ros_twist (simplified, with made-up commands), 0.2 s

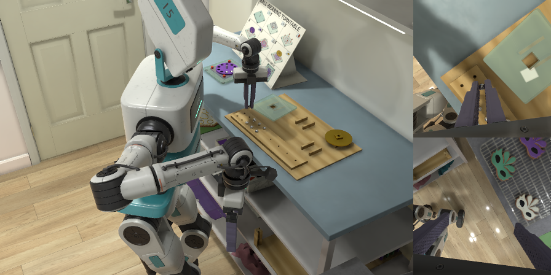R 324 -393 196, 0 0 -100, 0 -100 0, 128. L 275 392 67, 0 -1 -100, 97 26 0, 11. Base. Camera 428 -1289 1194, -15 78 -61, 98 18 -2

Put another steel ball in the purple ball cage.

right_twist: {linear: {x: 0.000, y: 0.000, z: 0.000}, angular: {x: 0.00, y: 0.00, z: 0.00}}
right_gripper: {position: 0.128}
left_twist: {linear: {x: -0.062, y: 0.201, z: 0.032}, angular: {x: 0.00, y: -0.02, z: 0.17}}
left_gripper: {position: 0.000}
cmd_vel: {linear: {x: 0.000, y: 0.000}, angular: {z: 0.00}}
